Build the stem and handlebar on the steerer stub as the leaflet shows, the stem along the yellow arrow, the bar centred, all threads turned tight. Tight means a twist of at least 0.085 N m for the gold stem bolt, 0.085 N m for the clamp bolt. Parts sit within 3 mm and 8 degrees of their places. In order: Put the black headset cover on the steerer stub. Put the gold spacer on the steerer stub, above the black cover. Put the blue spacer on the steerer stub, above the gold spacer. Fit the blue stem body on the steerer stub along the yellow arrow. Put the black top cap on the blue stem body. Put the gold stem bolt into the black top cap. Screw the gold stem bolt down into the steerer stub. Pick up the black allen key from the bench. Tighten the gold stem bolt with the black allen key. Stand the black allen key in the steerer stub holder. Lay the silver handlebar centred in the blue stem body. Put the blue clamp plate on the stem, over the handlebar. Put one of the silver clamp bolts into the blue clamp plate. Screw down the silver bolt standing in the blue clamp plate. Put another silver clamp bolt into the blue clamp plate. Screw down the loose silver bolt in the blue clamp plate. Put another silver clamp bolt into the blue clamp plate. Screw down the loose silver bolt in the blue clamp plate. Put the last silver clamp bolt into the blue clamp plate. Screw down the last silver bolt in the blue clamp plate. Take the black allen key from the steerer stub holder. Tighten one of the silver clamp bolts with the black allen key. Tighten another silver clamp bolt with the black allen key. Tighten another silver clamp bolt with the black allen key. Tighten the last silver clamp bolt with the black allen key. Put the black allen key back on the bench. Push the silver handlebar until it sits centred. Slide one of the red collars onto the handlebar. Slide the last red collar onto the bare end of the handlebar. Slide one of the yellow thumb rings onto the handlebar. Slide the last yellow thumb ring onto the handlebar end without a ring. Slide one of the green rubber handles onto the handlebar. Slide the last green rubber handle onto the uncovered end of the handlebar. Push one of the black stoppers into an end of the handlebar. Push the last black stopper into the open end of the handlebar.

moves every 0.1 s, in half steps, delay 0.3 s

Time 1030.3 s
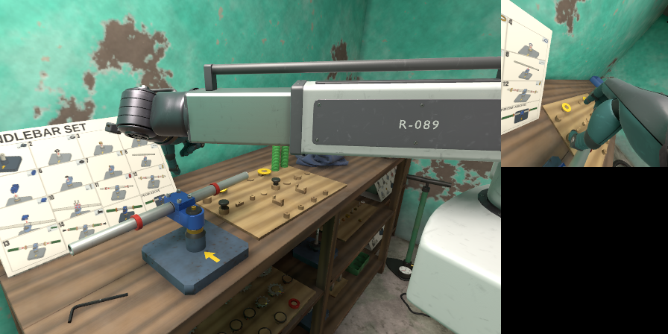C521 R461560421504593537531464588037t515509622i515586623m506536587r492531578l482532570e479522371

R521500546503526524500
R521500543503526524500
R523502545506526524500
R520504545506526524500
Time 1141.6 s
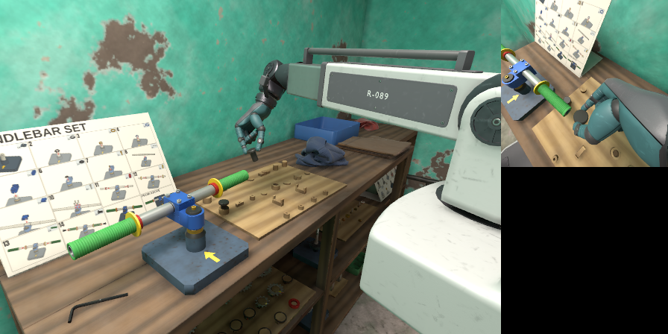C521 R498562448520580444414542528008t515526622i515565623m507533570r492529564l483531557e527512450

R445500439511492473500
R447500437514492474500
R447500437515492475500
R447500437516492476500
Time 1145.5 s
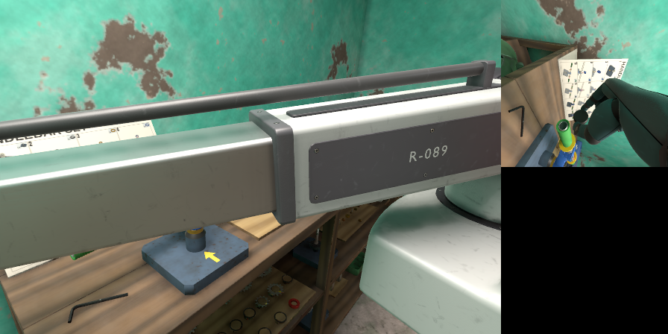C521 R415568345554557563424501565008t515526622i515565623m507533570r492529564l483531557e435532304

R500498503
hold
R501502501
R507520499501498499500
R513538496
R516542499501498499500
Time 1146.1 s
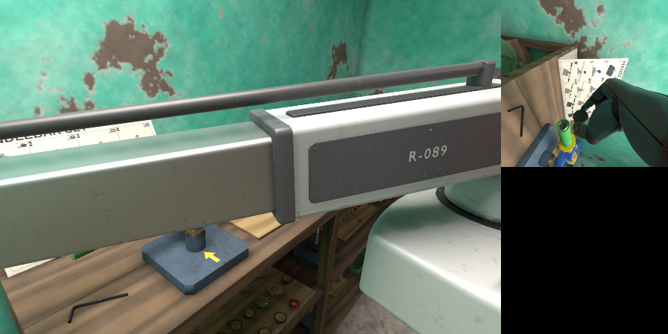C521 R415568346554557562424501565008t515526622i515565623m507533570r492529564l483531557e436533304

R516538502501498499500
R511522506
R507508507
R504502510
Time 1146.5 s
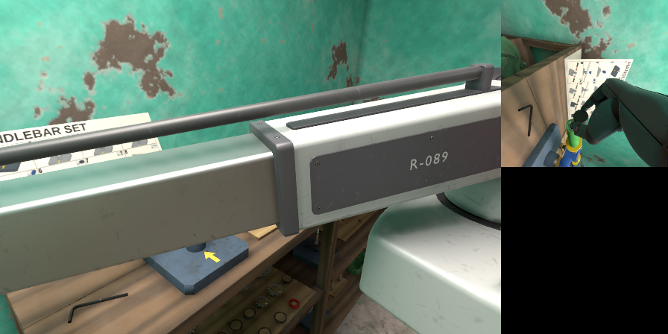C521 R418576345553555564423501563008t515526622i515565623m507533570r492529564l483531557e439541303

R504500510
R507500513
R512498516
R515498519
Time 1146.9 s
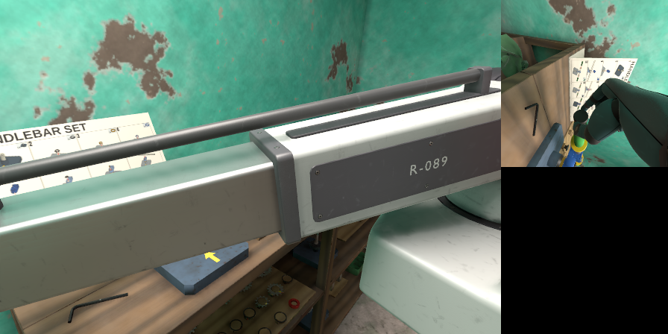C521 R420578346553555564423501563008t515526622i515565623m507533570r492529564l483531557e440542305

R516498520
R515500522
R512500519
R507498510
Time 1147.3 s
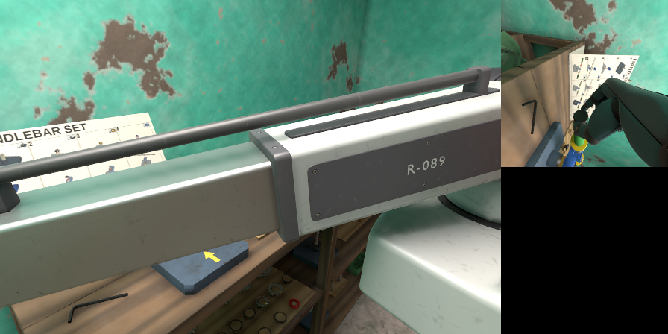C521 R422578349553555564423501563008t515526622i515565623m507533570r492529564l483531557e443541308

hold
hold
R503500506
hold
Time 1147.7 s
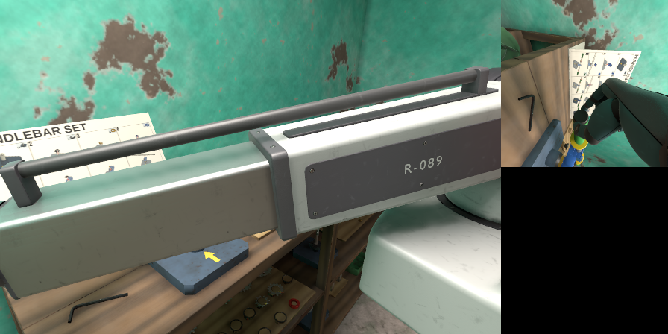C521 R424578352553555564423501563008t515526622i515565623m507533570r492529564l483531557e445541309

hold
Rt500510497i501491498
Rt500503499i500497499r500500499
Rt500499500i500501500r500500501l500500501
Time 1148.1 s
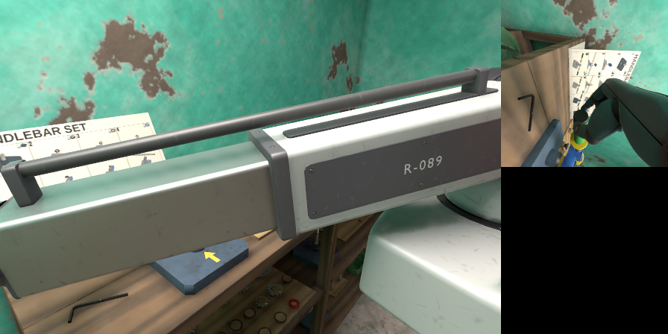C521 R424578352553555564423501563008t515526622i515565623m507533570r492529564l483531557e445541310

Rr499500500l499500500
Rt500499500r500500499l500500499
Rt500499500i500501500r500500499l501500500
Rt500497500i500503500l501500500
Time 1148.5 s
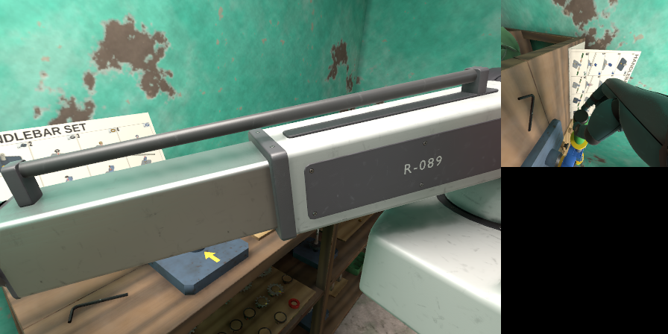C521 R424578352553555564423501563010t516525622i515567623m507533570r492529565l482531557e445541310

Rt500493500i500508500m500500504r500500503l500500502
Rt500494500i500508500m500501505r500499506l500500508
Rt500497500i500505500m500502511r499501509l500499508
Rm500501506r499501506l500501507
Rm500501504r499501504l500501503
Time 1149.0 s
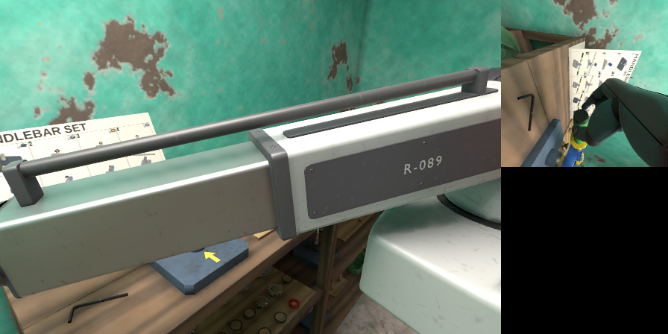C521 R424578352553555564423501563019t515519622i515574623m507533573r493529567l482531559e445542310

R499498501m500501503r500501503l500501502
R492490491r500501503l500501502
R485480481m500501503r500501503l500501502
R481476477m499501503r499501503l500501505
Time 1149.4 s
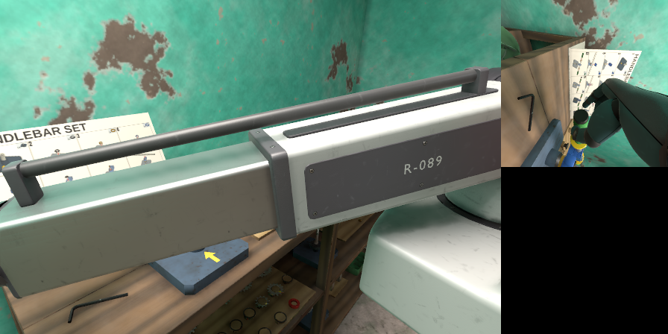C521 R424578352553555564423501563021t515519622i515576623m507534580r492530574l482531565e445541310

R481480480m499501503
R489488488m500501503r500501501
Rm500501503
R500498503
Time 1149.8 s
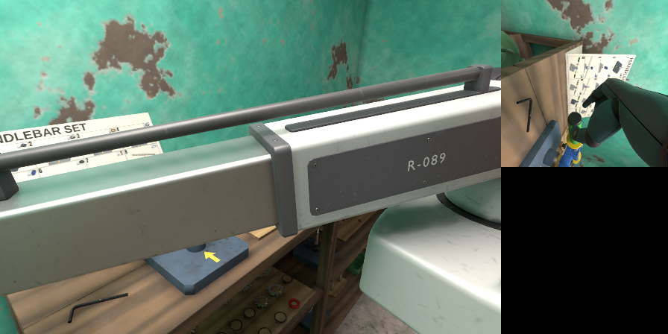C521 R420574347553555564423501563022t515519622i515576623m506535584r491531578l482532569e441538305

hold
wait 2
R511492523492502494500t500503499i500499500
R521486543483506488500t500508499i500494500m500499497r500499497l501500498
R529482558478508482500t500502500i500499500m500501500r500500499l500500501
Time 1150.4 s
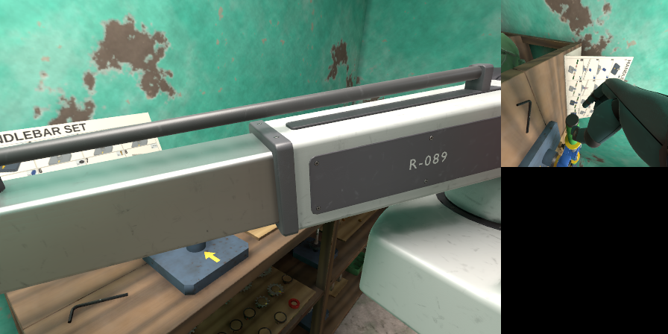C521 R420573346553555564423501563022t515519622i515576623m506536587r492532578l482532570e440537305

R532482566474510481500t500498500i500501500m500500501l500500501
R533484568469510482500r500500501
R532488566468510481500
R529492563468508481500
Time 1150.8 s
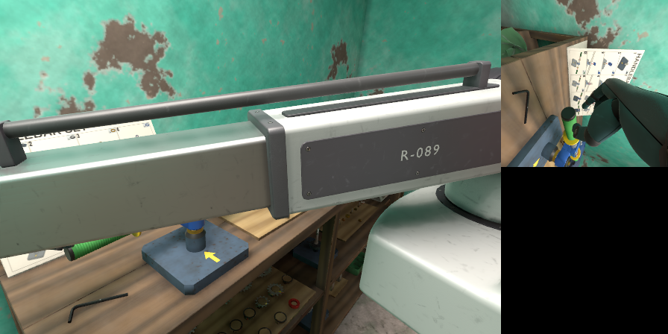C521 R425570355562557554426517566017t515523622i516573623m506536586r492531577l482532570e440529319

R529496560468508483500
R529496560467508485500
R528498559465508489500
R528500559465506492500
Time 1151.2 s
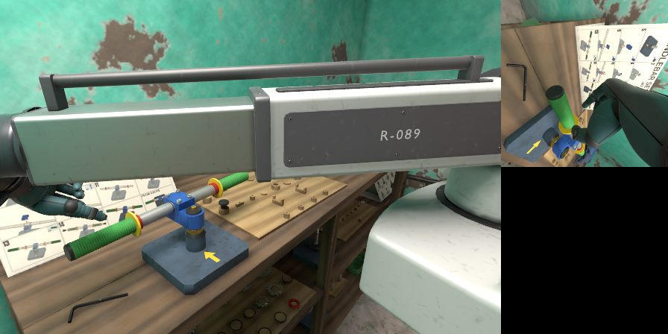C521 R432568368573558536435543563021t515520622i516575623m506536587r492532579l482532571e440522340

R531498559463506493500
R531498559463506496500
R529498560463504499500
R532498561463504502500
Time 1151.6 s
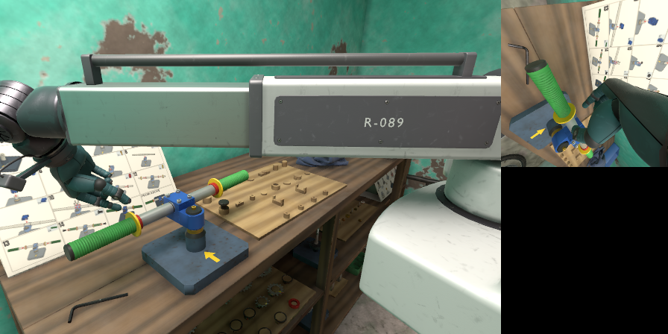C521 R439568380579559516442563552021t515520622i516575623m506536587r492532579l482532571e442517361

R532498561463504504500
R532500561463504507500
R533500562463504510500
R533498562464502512500
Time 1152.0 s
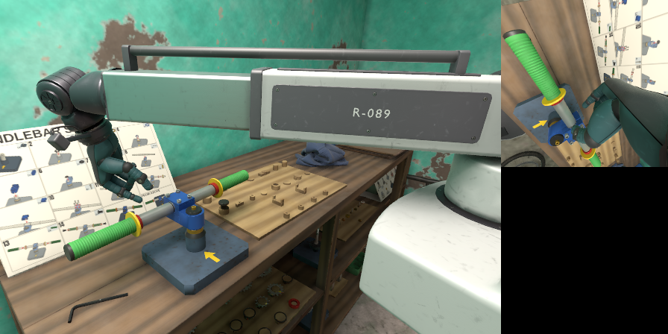C521 R446568392579561496444576533021t515520622i516575623m506536587r492532579l482532571e448514385

R533498562467502514500
R535498561467504517500
R535498561467504520500
R535500561470502523500
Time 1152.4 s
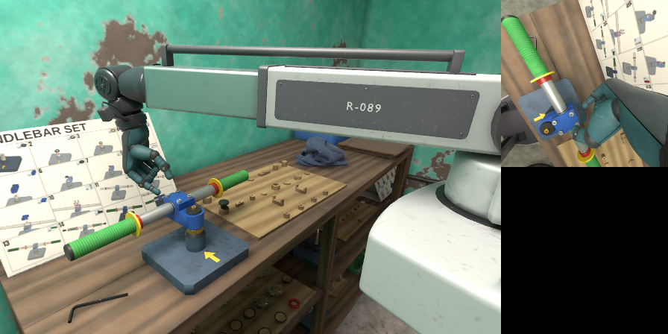C521 R453568404574563477438577513021t515520622i516575623m506536587r492532579l482532571e458514408

R535500561472502523500
R535500558475504526500
R535500558476504528500
R535498558478504529500
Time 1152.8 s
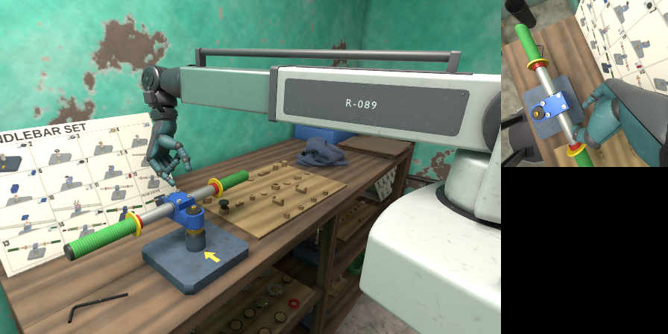C521 R460568416563567460426567497021t515520622i516575623m506536587r492532579l482532571e472516429

R535498558479504530500
R538500558482506533500
R538504558485506533500
R539510559488506534500
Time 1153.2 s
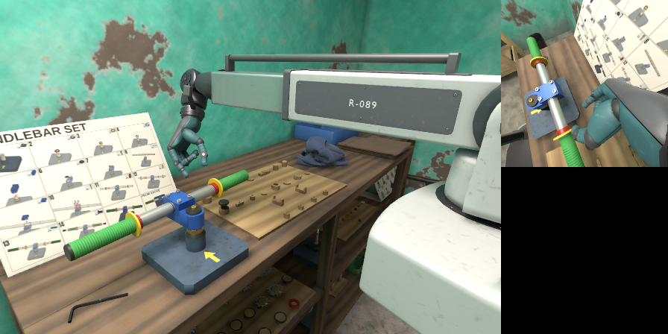C521 R466567428546571446413548489021t515520622i516575623m506536587r492532579l482532571e488520446

R539518562489508535500
R545536565492508535500
R545554560493508534500
R535570517495506524500
